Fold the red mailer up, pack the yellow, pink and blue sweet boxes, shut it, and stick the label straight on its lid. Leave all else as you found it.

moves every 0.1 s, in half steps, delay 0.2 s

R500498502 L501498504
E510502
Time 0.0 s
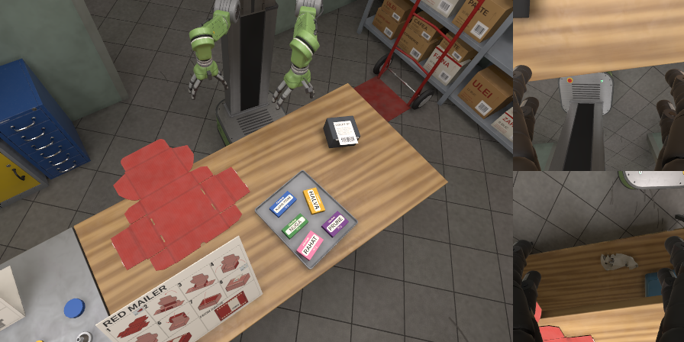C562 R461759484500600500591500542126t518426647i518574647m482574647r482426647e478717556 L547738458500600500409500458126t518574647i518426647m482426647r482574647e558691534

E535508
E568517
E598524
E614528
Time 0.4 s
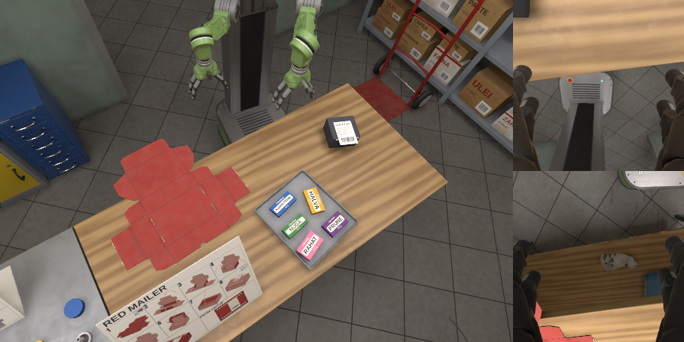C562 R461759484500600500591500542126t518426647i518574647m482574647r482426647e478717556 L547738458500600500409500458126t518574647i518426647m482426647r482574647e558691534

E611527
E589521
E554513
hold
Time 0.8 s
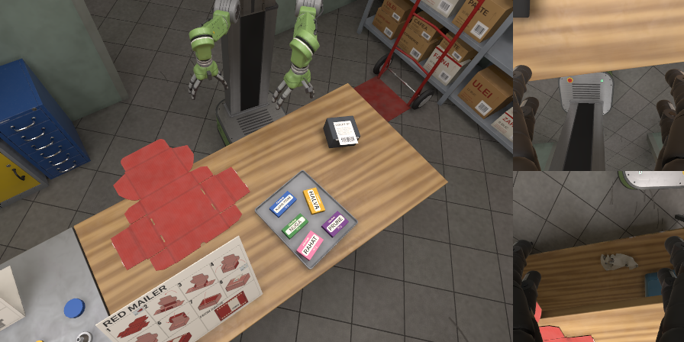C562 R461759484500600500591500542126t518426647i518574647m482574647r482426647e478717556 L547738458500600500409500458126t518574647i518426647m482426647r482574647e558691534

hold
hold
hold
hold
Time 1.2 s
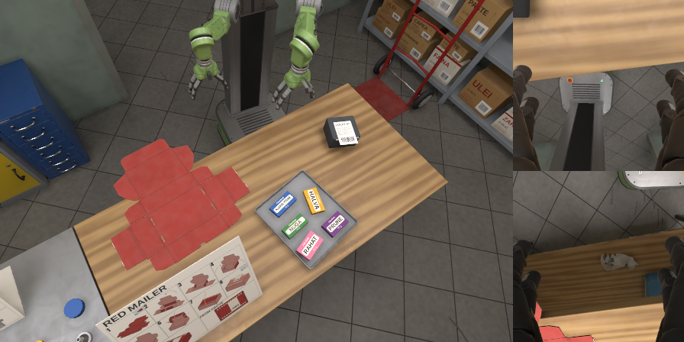C562 R461759484500600500591500542126t518426647i518574647m482574647r482426647e478717556 L547738458500600500409500458126t518574647i518426647m482426647r482574647e558691534

hold
hold
Re500510500
Re499518497
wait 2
Re499514497
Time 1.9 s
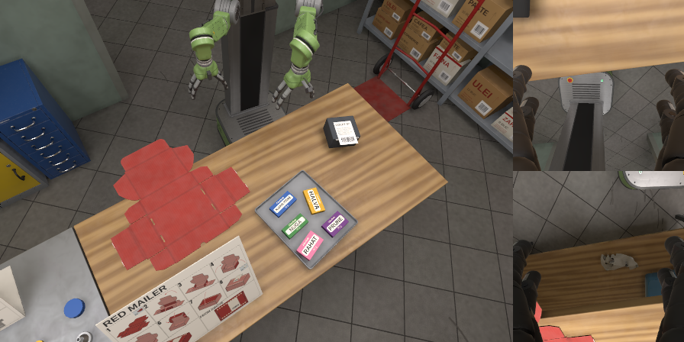C562 R461759484500600500591500542126t518426647i518574647m482574647r482426647e478718556 L547738459500600500409500458126t518574647i518426647m482426647r482574647e558691534

Re499516497
Re499516497
Re499516497
Re499516497
Re499516497 B500498500
Re499516497 B501495500
Re499516497 B503490501
Re499516497 B504484501
Re499516497 B505478501
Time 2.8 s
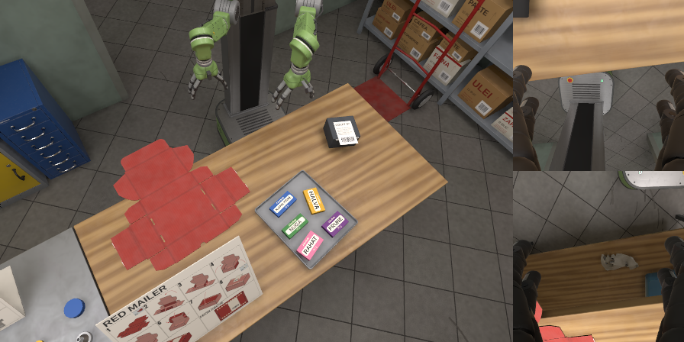C562 R460758483500600500591500542126t518426647i518574647m482574647r482426647e477718555 L547738458500600500409500458126t518574647i518426647m482426647r482574647e557691533

Re499516497 B506474501
B508470501
B509465502
B510461502
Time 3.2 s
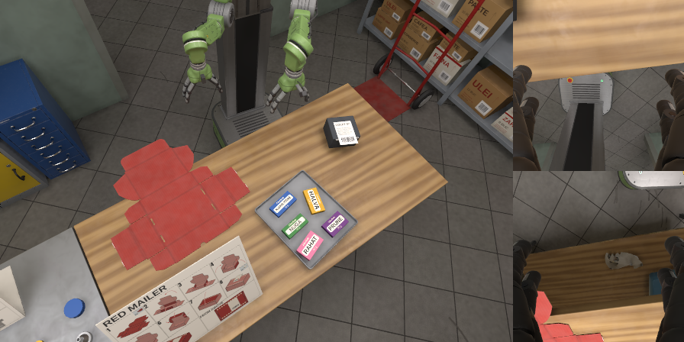C562 R454758477500600500590500543126t518426647i518574647m482574647r482426647e471718549 L541738453500600500410500457126t518574647i518426647m482426647r482574647e550691528

Re499516497 B510458502
R499500502 B511454502
B512450503
B513447503
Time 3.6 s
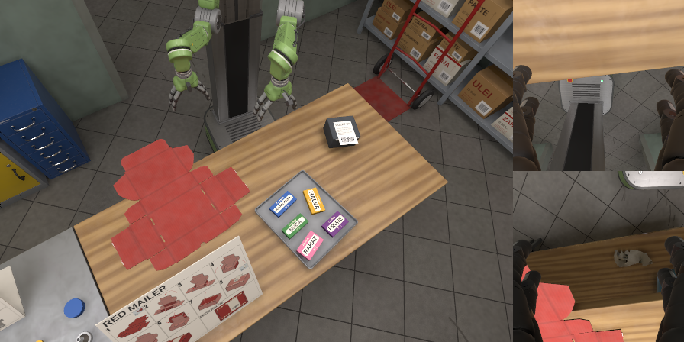C562 R439759465500600500590500543126t518426647i518574647m482574647r482426647e453718535 L526738440500600500410500457126t518574647i518426647m482426647r482574647e533691514

B514445503
B515443503
B515441503
B515439503
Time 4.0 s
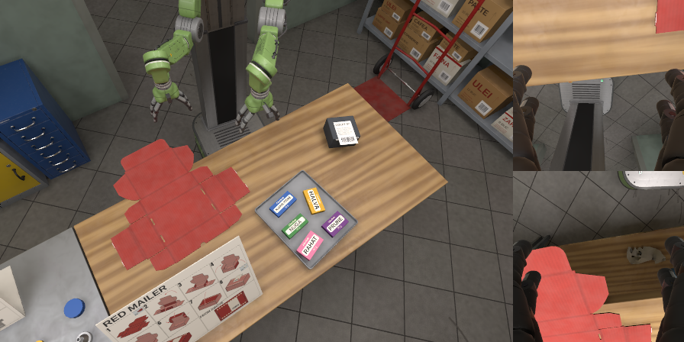C562 R424759451500600500590500544126t518426647i518574647m482574647r482426647e440718523 L511738427500600500410500456126t518574647i518426647m482426647r482574647e520691503

B515438503
B515438503
B515437503
B515438503
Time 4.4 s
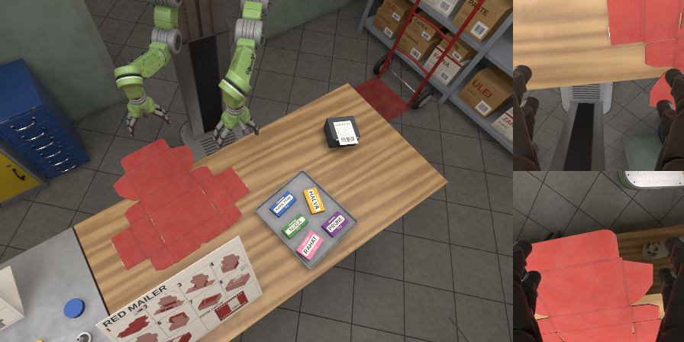C562 R404759433500600500589500545126t518426647i518574647m482574647r482426647e419718505 L491738410500600500411500455126t518574647i518426647m482426647r482574647e500691485

B515439503
B515440503
B515441503
B514442503
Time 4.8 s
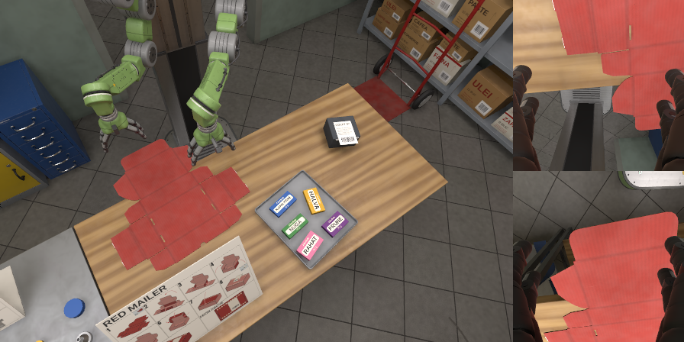C562 R383759414500600500589500545126t518426647i518574647m482574647r482426647e398718487 L471738392500600500411500455126t518574647i518426647m482426647r482574647e479691468

B514445503
B513448502
B512452502
B511455502
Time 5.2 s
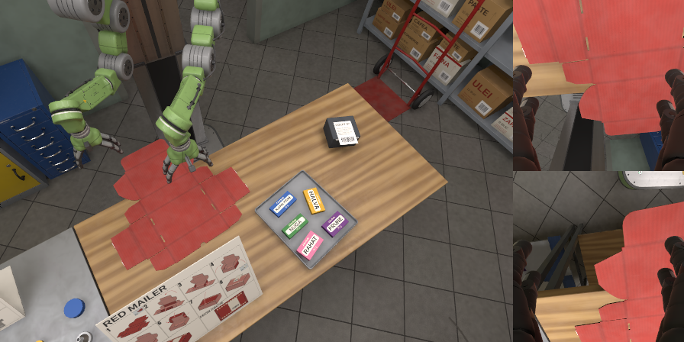C562 R363759395500600500589500546126t518426647i518574647m482574647r482426647e375718466 L450738374500600500411500454126t518574647i518426647m482426647r482574647e455691447

L504498505 B510458502
B509462502
B508466502
B508470502
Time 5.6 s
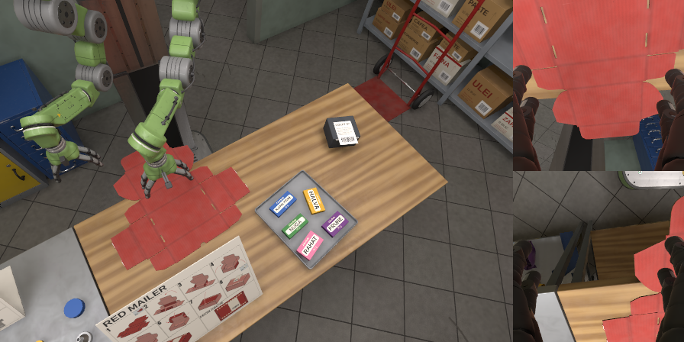C562 R350759383500600500588500547126t518426647i518574647m482574647r482426647e364718456 L438738362500600500412500453126t518574647i518426647m482426647r482574647e445691438

B506475501
B505481501
B504486501
B502490501
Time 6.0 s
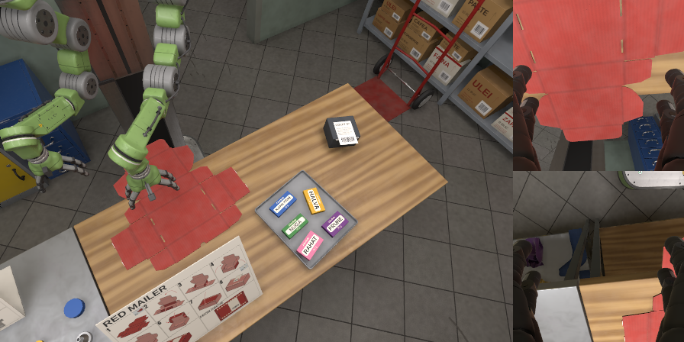C562 R340759373500600500588500547126t518426647i518574647m482574647r482426647e354718447 L428738353500600500412500453126t518574647i518426647m482426647r482574647e435691429

hold
hold
hold
hold
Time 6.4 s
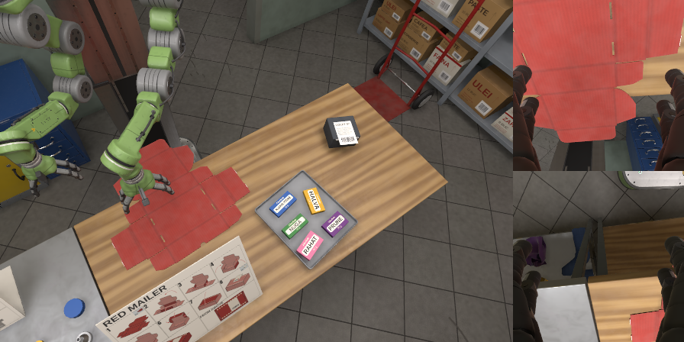C562 R337759370500600500588500547126t518426647i518574647m482574647r482426647e350718444 L425739350500600500412500453126t518574647i518426647m482426647r482574647e431691426

hold
hold
hold
hold
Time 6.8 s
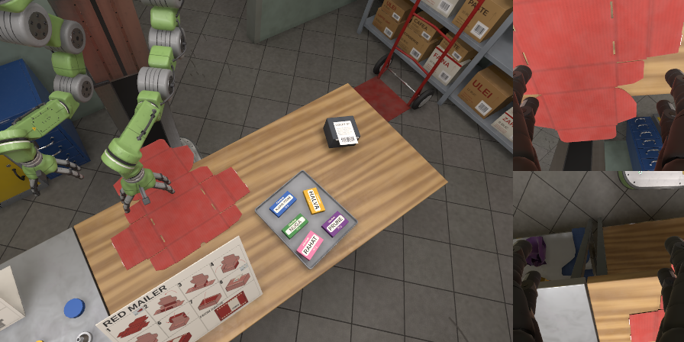C562 R338759371500600500588500547126t518426647i518574647m482574647r482426647e350718443 L426738351500600500412500453126t518574647i518426647m482426647r482574647e431691426

hold
hold
hold
L504500502
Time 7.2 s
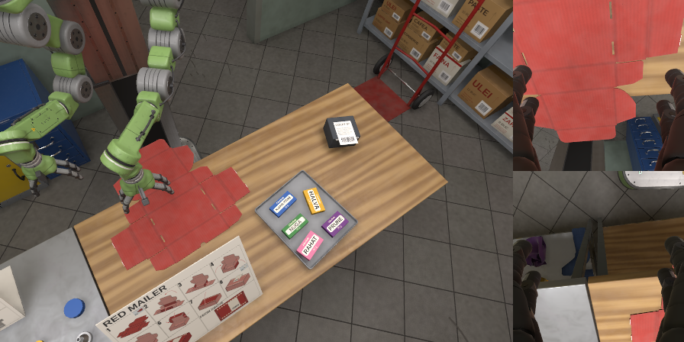C562 R337759371500600500588500547126t518426647i518574647m482574647r482426647e350718443 L425738350500600500412500453126t518574647i518426647m482426647r482574647e431691426

L509500500498500499500
L521502495496498498500
L533506493496498495500
L549508490492498493500
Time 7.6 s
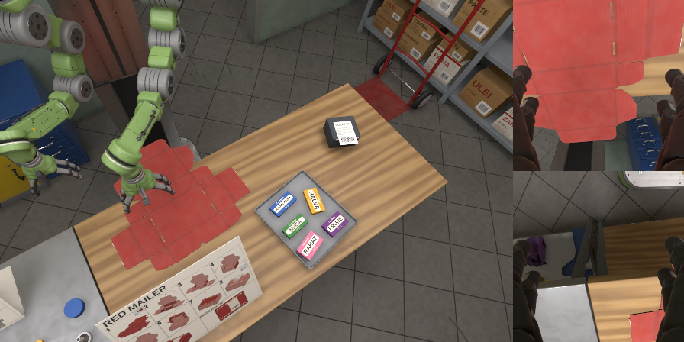C562 R337759371500600500588500547126t518426647i518574647m482574647r482426647e350718443 L426739350500600500412500453126t518574647i518426647m482426647r482574647e432691426

L562510486490496493500e520506504
L575512484489496492500e522504505
L585514482485494490500e526508507
L596514482483494489500e528512511
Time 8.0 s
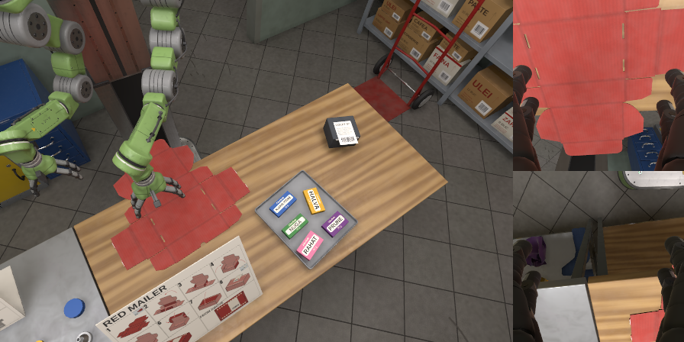C562 R337759371500600500588500547126t518426647i518574647m482574647r482426647e350718443 L436740347504600495413501451126t518574647i518426647m482426647r482574647e435692426

L610512482481492485500e533514511
L621512481479492484500e535514515
L631512484477490483500e537514515
L638510488474490481500e539516521
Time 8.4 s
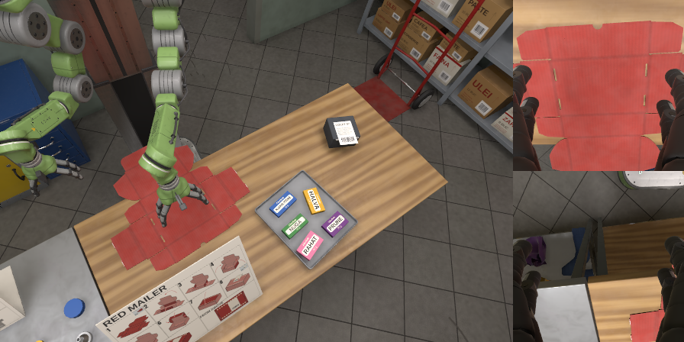C562 R337759371500600500588500547126t518426647i518574647m482574647r482426647e350718443 L457744342513598484416503446126t518574647i518426647m482426647r482574647e441694428

L632510492474498477500e534522525
L605514491477516472500e521528529
L567518481481536463500e505536532
L533520477484552453500
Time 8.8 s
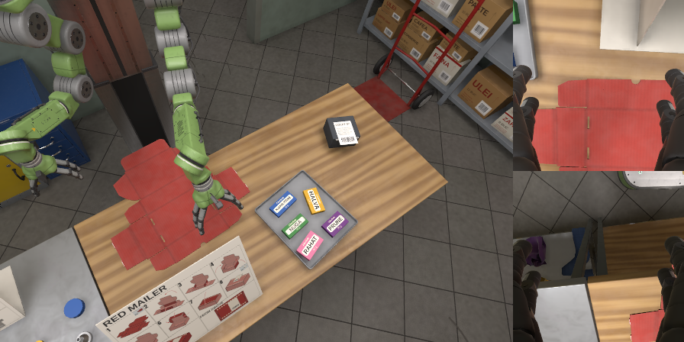C562 R338759371500600500588500547126t518426647i518574647m482574647r482426647e350718443 L489747338529590466418505443126t518574647i518426647m482426647r482574647e450699434

L513520475487560445500
L503514477487562441500
L494506481488560439500
L487498486486558433500
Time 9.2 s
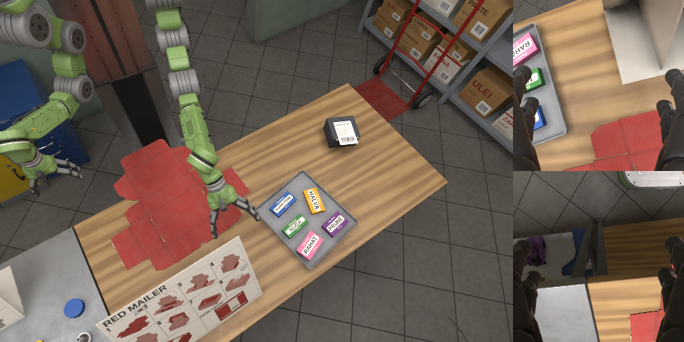C562 R337759371500600500588500547126t518426647i518574647m482574647r482426647e350718443 L497750332539575447408527470126t518574647i518426647m482426647r482574647e449706439

L480492494483554430500
L486482506481546430500
L517472523476528439500
L558460540468510451500
